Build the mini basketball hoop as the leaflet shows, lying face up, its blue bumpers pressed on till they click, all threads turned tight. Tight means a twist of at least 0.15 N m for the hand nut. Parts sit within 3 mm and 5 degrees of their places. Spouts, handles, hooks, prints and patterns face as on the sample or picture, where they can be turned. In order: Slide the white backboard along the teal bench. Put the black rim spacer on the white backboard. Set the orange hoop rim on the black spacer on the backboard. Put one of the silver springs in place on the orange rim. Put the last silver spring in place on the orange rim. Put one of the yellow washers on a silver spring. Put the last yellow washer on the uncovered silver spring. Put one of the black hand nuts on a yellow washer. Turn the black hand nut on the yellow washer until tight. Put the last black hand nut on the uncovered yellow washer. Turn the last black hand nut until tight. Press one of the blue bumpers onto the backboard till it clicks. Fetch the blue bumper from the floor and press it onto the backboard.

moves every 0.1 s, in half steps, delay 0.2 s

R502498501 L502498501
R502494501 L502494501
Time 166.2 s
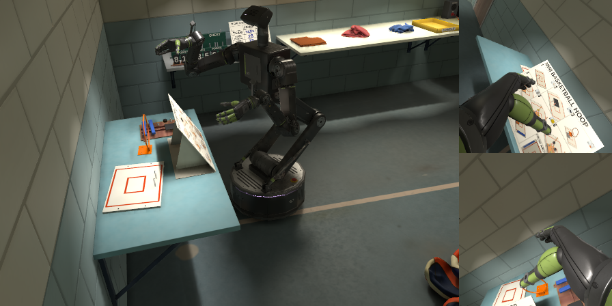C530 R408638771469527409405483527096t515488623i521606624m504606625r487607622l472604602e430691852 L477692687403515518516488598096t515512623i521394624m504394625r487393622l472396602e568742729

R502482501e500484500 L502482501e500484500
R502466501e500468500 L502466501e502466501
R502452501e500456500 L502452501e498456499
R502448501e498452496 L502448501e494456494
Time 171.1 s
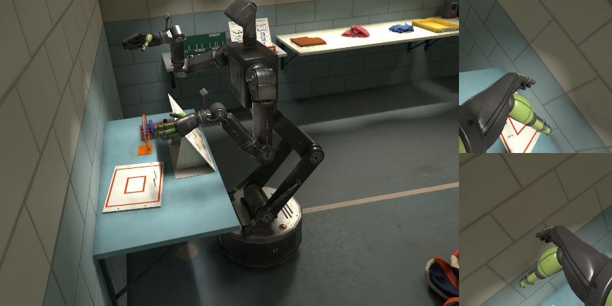C530 R381613711445527421417483553096t515488623i521606624m504606625r487607622l472604602e424666782 L423667611412515545543488589096t515512623i521394624m504394625r487393622l472396602e522717625

L482520497479506493500
L474528495471508491500
L472534495470508488500
L472536497468510488500
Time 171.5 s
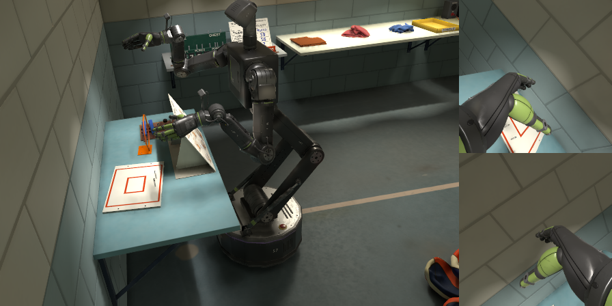C530 R381613711445527421417483553096t515488623i521606624m504606625r487607622l472604602e424666782 L420671610414523545546496589096t515512623i521394624m504394625r487393622l472396602e523716621

L470538496468512488500
L470538496468512488500
L469538498468512488500
L469538498468514488500
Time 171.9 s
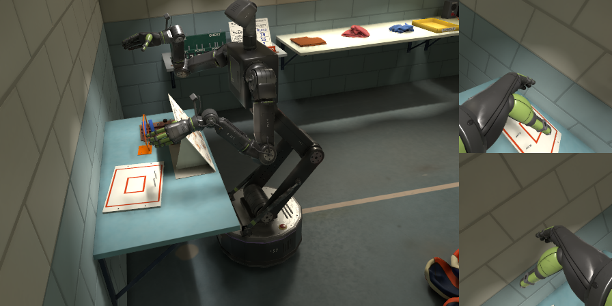C530 R381613711445527421417483553096t515488623i521606624m504606625r487607622l472604602e424666782 L413680609421542544553511584096t515512623i521394624m504394625r487393622l472396602e523712614

L469540498470516488500
L471542499470516488500
L471542499470518488500
L471542499471518486500
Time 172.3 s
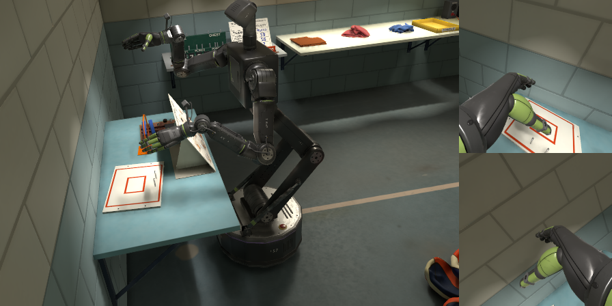C530 R381613711445527421417483553096t515488623i521606624m504606625r487607622l472604602e424666782 L408688608429557541562523575096t515512623i521394624m504394625r487393622l472396602e522709609

L471544499472518487500
L471544501472520487500
L473544501474522487500
L473542499474522487500
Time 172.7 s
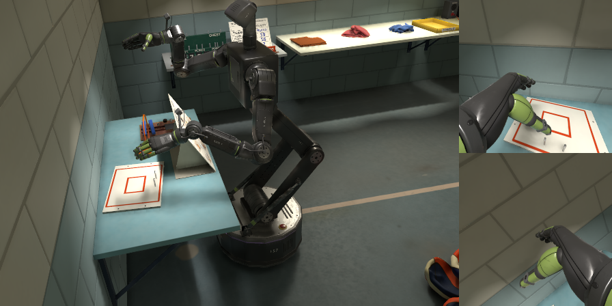C530 R381613711445527421417483553096t515488623i521606624m504606625r487607622l472604602e424666782 L401699608441572536574531559096t515512623i521394624m504394625r487393622l472396602e518703602

L473544499474522487500
L473544501474524487500
L475546502477524486500
L477544500477524486500
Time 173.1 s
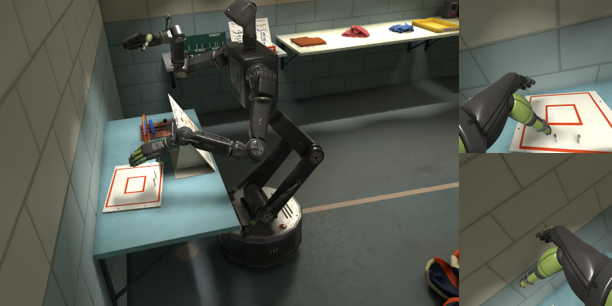C530 R381613711445527421417483553096t515488623i521606624m504606625r487607622l472604602e424666782 L395711607456585529587533537096t515512623i521394624m504394625r487393622l472396602e510697596

L479544501479524486500
L479542501479526486500
L479542501479526484500
L481540501479526484500
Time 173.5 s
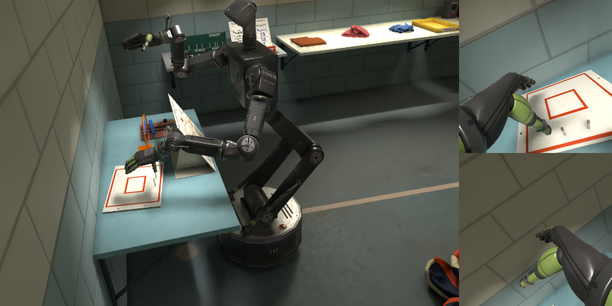C530 R381613711445527421417483553096t515488623i521606624m504606625r487607622l472604602e424666782 L390722607470593521595527515096t515512623i521394624m504394625r487393622l472396602e502692596

L485538502481528485500
L487532503481528485500
L489526501483528485500
L493514502485526486500
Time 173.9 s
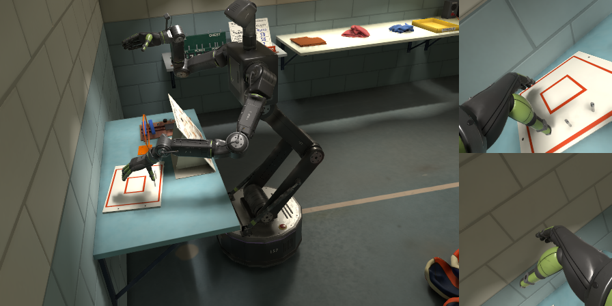C530 R381613711445527421417483553096t515488623i521606624m504606625r487607622l472604602e424666782 L387730606484598513598517494096t515512623i521394624m504394625r487393622l472396602e494689597

L498506501487524486500
L499502502488520489500
L499506502492516492500
L501520502
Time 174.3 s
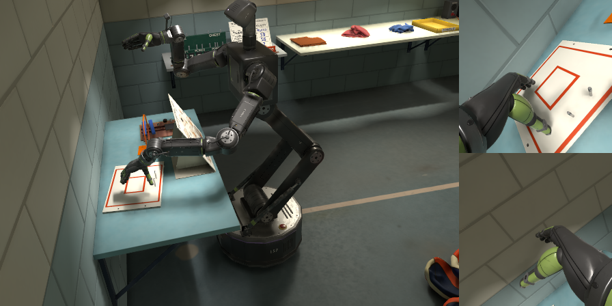C530 R381613711445527421417483553096t515488623i521606624m504606625r487607622l472604602e424666782 L386735606496600504596505474096t515512623i521394624m504394625r487393622l472396602e485685600

L502532501499502498500
L504526501
L502508501
hold
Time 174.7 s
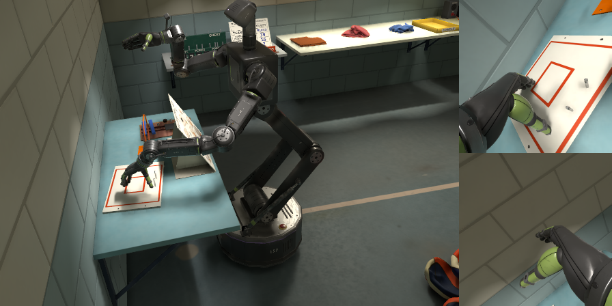C530 R381613711445527421417483553096t515488623i521606624m504606625r487607622l472604602e424666782 L386740606501600501594499466096t515512623i521394624m504394625r487393622l472396602e481685603

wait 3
L502496501
L502494501
hold
hold
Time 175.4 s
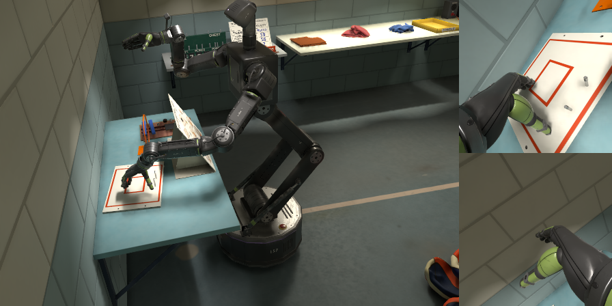C530 R381613711445527421417483553096t515488623i521606624m504606625r487607622l472604602e424666782 L386740606501600501594499467096t515512623i521394624m504394625r487393622l472396602e482685603

hold
L502512499499500502500
L503526497
L504528499
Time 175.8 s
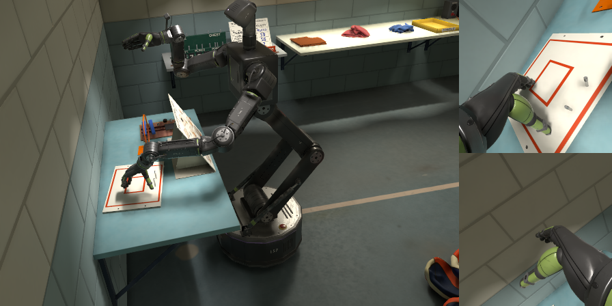C530 R381613711445527421417483553096t515488623i521606624m504606625r487607622l472604602e424666782 L386741606501600500594500467096t515512623i521394624m504394625r487393622l472396602e482686603

L502518501
L502514501
L502512499500498500500
L510510492
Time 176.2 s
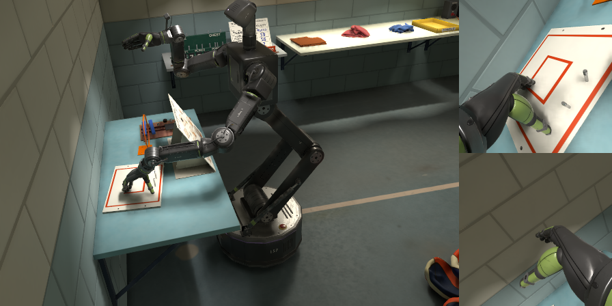C530 R381613711445527421417483553096t515488623i521606624m504606625r487607622l472604602e424666782 L386746605500600501594500467096t515512623i521394624m504394625r487393622l472396602e481687604

L517510484499496498500
L519510476499494498500
L521508474499492498500
L526508472499492496500m498505502
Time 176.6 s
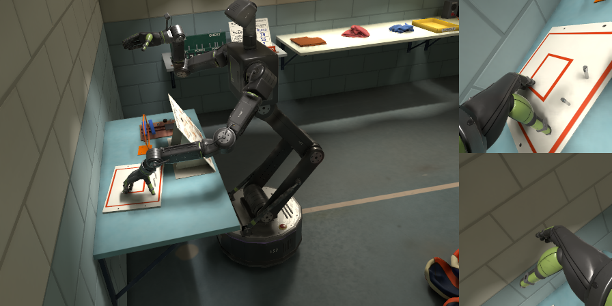C530 R381613711445527421417483553096t515488623i521606624m504606625r487607622l472604602e424666782 L387746604499600500595501469096t515512623i521394624m505390624r487393622l472396602e483688604

L526508470499492496500
L529508468499492498500m498507502
L529508466500490498500m498508502
L532508463501490496500m499509502
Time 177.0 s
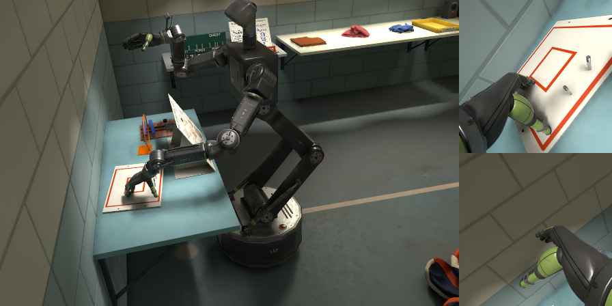C530 R381613711445527421417483553096t515488623i521606624m504606625r487607622l472604602e424666782 L391746598499600500597501474096t515512623i521394624m504389625r487393622l472396602e488688600

L532508463499490496500
L523508475m499509501
hold
Lm499509501
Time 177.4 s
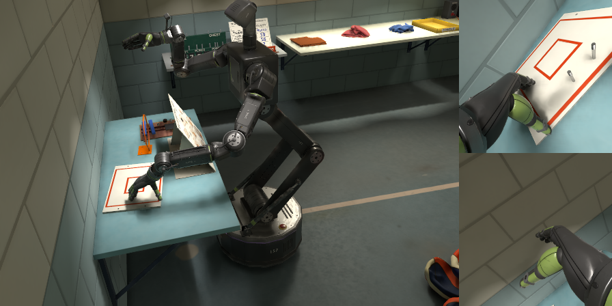C530 R381613711445527421417483553096t515488623i521606624m504606625r487607622l472604602e424666782 L396746591498600500598502480096t515512623i521394624m504392625r487393622l472396602e493688597

hold
L507506498t499500500
L506490500501500498500
L503474503500502500500m500507502e503486488
L500462515500514500500m500501501
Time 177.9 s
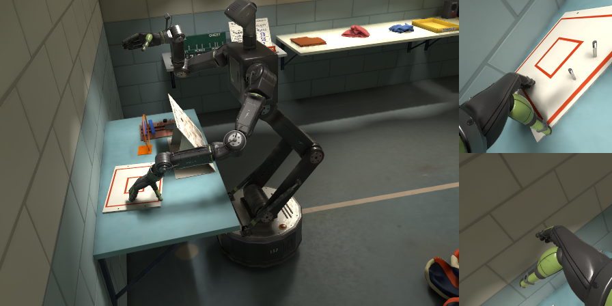C530 R380613711445527421417483553096t515488623i521606624m504606625r487607622l472604602e424666782 L396746591499600501598501480096t515513623i521394624m503398625r487393622l472396602e493688596

L501458527500526500500m501495500
L505464536498532499500m501494499
L505468538498534499500m501495499
L506472539501536498500
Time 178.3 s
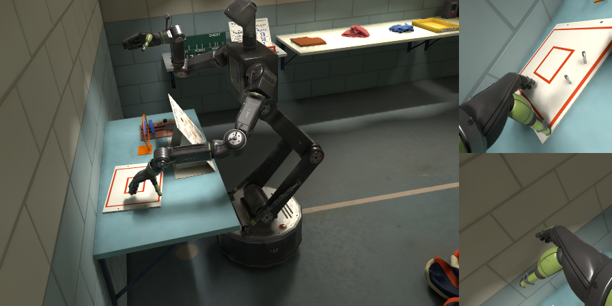C530 R381613711445527421417483553096t515488623i521606624m504606625r487607622l472604602e424666782 L396738596498600500594502465096t515512623i521394624m504396626r487393622l472396602e493685595

L507472537501536498500
L504474534501532498500
L503478530501526498500
L504486517501516498500
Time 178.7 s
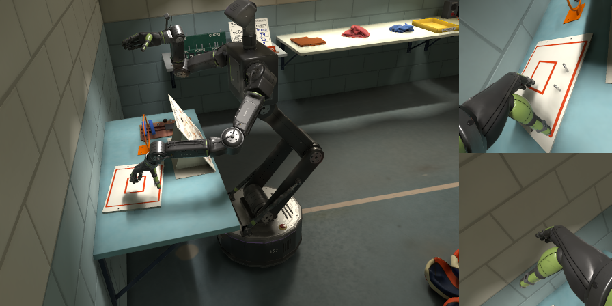C530 R381613711445527421417483553096t515488623i521606624m504606625r487607622l472604602e424666782 L397733603500600501581501442096t515512623i521394624m504394625r487393622l472396602e489683595

hold
hold
hold
hold
Li501500500r500508501l500501501
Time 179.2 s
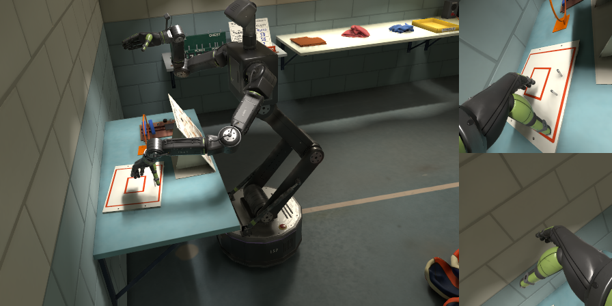C530 R381613711445527421417483553096t515488623i521606624m504606625r487607622l472604602e424666782 L398731606501600501577500436096t515512623i521394624m504394625r487393622l472396602e488682596

Li502500500m501500500r500538496l502520507
Lm502500500r502563471l505552498
Li502500500r502554450l507563471
Lr503528451l505542452
hold
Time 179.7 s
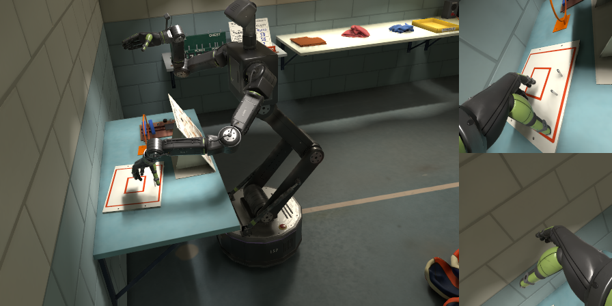C530 R381613711445527421417483553096t515488623i521606624m504606625r487607622l472604602e424666782 L397731606501600501577500436096t515512623i523395624m506394625r489455595l477447601e488682596

Lt501500500l500500482
Lr500499497
L502498507500506500500t500495502i500508501m500505500r500500498l501500498
L504498517500520500500t500493502r500500499
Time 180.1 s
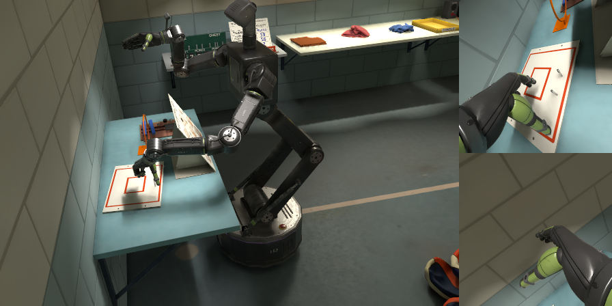C530 R381613711445527421417483553096t515488623i521606624m504606625r487607622l472604602e424666782 L397731606501600501577500436096t515513623i524395624m506394625r490460567l478461561e488682596

L504496526498530501500i500507501
L503496530499536502500t500495500m500505500
L505498530500538500500i500501500
L507498531501538498500t499500500i500499500m501500500
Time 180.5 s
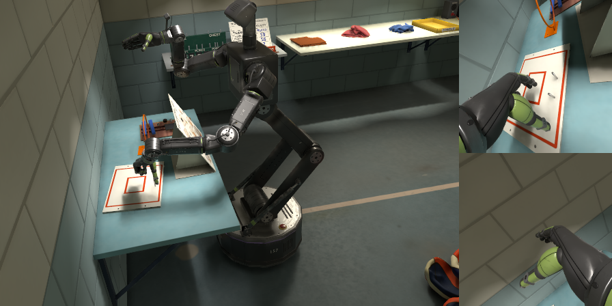C530 R381613711445527421417483553096t515488623i521606624m504606625r487607622l472604602e424666782 L398731609500600500566500425090t515506625i524403626m506399625r490460566l479461560e486682597

L505496528500538500500t500493501i500505500m500504500r500500499l500500499
L505496530500538500500t500499500i500499500m500500499r499500500
L505496530500538500500t500491501i500503501m500505500r500500499l500500499
L505496530500538500500t500484500i499507501m500508500r500500497l500500497
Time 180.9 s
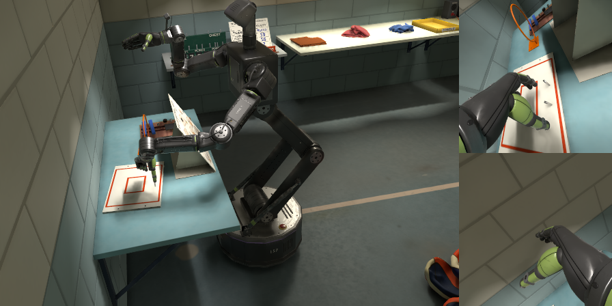C530 R381613711445527421417483553096t515488623i521606624m504606625r487607622l472604602e424666782 L399731615500600501542500409082t515501625i524405626m506403625r490460566l479461560e480681601

L505496528500536500500t500503499i500500499m500501500r500500501l500500501
L506496526500534500500i500497499m500498500r500500501l500500501
L505498520500524500500m500495500
L503498511500512500500
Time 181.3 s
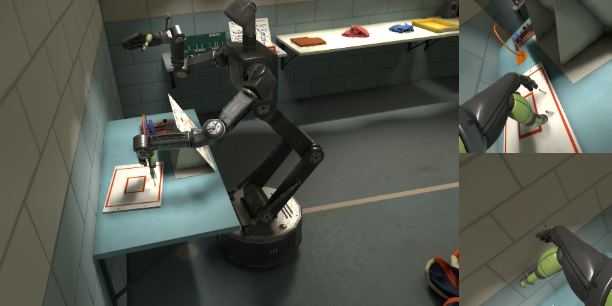C530 R381613711445527421417483553096t515488623i521606624m504606625r487607622l472604602e424666782 L399731622501600501512501401077t515498625i524406626m506406625r490460566l479461559e471678607

hold
hold
hold
L498514499500492500500
L494530500498486499500
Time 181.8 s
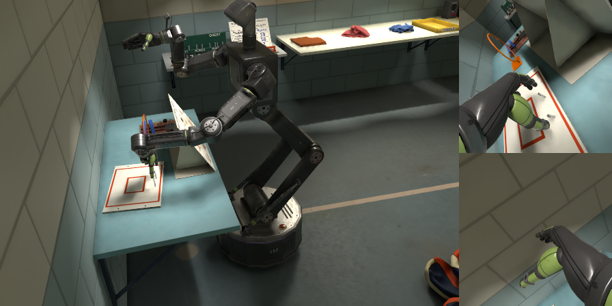C530 R381613711445527421417483553096t515488623i521606624m504606625r487607622l472604602e424666782 L399731624501600501507501400084t515503624i524404626m506404625r490460566l479461560e470677608

L496536501498488499500
L500534500499494502500
L502532501
L502530501
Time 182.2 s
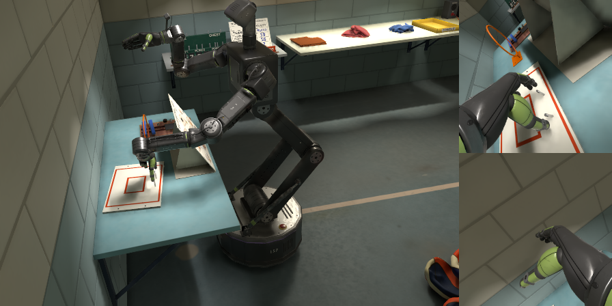C530 R381613711445527421417483553096t515488623i521606624m504606625r487607622l472604602e424666782 L398737624501600500514500401084t515503624i524404626m506404625r490460566l479461560e470679610

L502516501500500500500
L502504501
hold
hold
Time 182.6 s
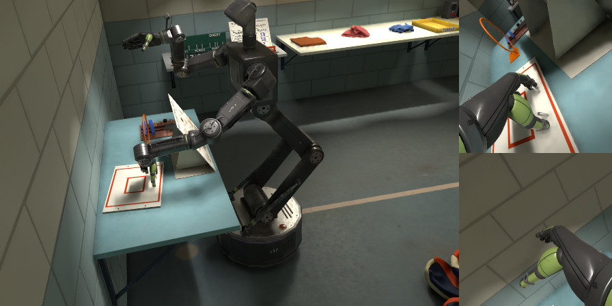C530 R381613711445527421417483553096t515488623i521606624m504606625r487607622l472604602e424666782 L398743623501600500515500401084t515503624i524404626m506404625r490460566l479461560e469680612

Lt500494500i500505500m500506500
Li500510500m500510500
Lt500494500i500504500m500505500
Lt500495500i500504500m500505500
Lt500495500i500501500m500501500
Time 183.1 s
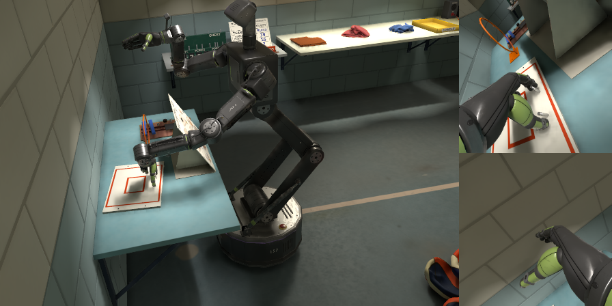C530 R381613711445527421417483553096t515488623i521606624m504606625r487607622l472604602e424666782 L398743624501600500515500401072t515498624i524411626m506411625r490460566l479461560e469680612

Lt501484500i500508500m500508499r500499498l500500498
Lt501474498i499513500m500512498r500500497l501500497
Lt501477498
Lt502483499r500500497l501499497
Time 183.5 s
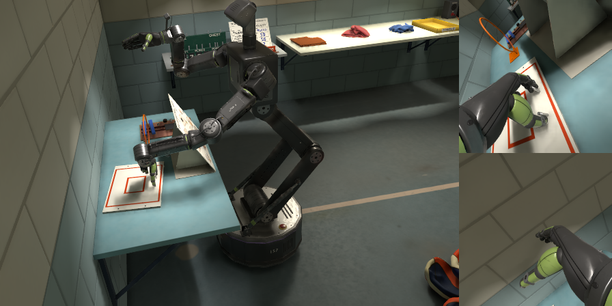C530 R381613711445527421417483553096t515488623i521606624m504606625r487607622l472604602e424666782 L398743623501600500515500401061t514491624i524412626m506418624r490460564l479461558e469680612

Lt504493499i499513499m500503500r500500497
Lt504499500m500502501l500500498
Li500508499m500503501r500500497l500500498
Lt501502501i500505500l500500498
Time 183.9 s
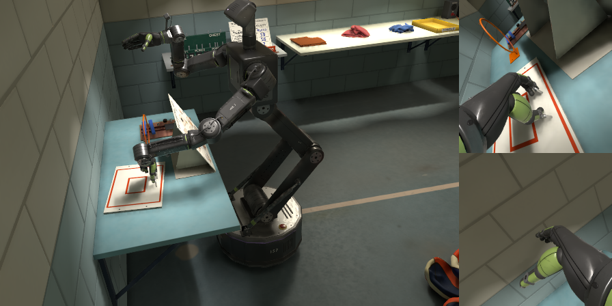C530 R380613711445527421417483553096t515488623i521606624m504606625r487607622l472604602e424666782 L398743624501600500514500401036t515475623i523421625m506425624r490460561l479460555e469680613

Lt500503501r500499499l500499499
Lt500511501i500497500m500493501r500499505l500500504
Lt500516501i500488500m500487501
Li500487500
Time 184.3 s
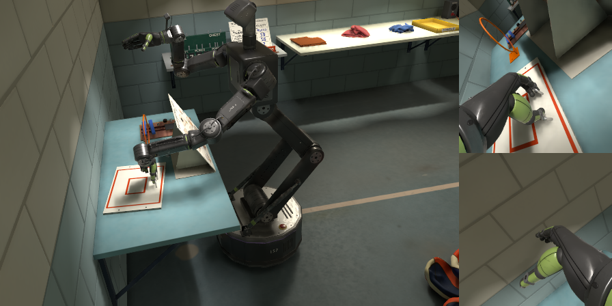C530 R381613711445527421417483553096t515488623i521606624m504606625r487607622l472604602e424666782 L398743624501600500515500401037t515477624i523424625m506427624r490460559l479460553e469680612

Lt500513500i500493500m500493500r500500502l500500502
Lt501508499r500500502
L504498501500502500500t501512499i500496500m500493500l500500501
L507498504498512501500t502524497i500484500m500482500r500501501
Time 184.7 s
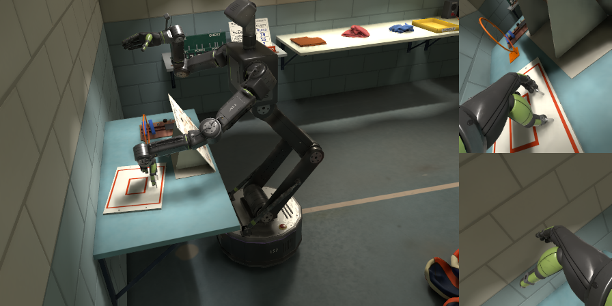C530 R380613711445527421417483553096t515488623i521606624m504606625r487607622l472604602e424666782 L398743624501600500514500401065t514494624i523412625m506414625r490459565l478460558e469680612

L511496505498520501500t502526495m500481500l500501501
L513496507496524501500t502520494
L513496505496526501500t500503499i500496499
L513496505496526501500t499494503l501500500
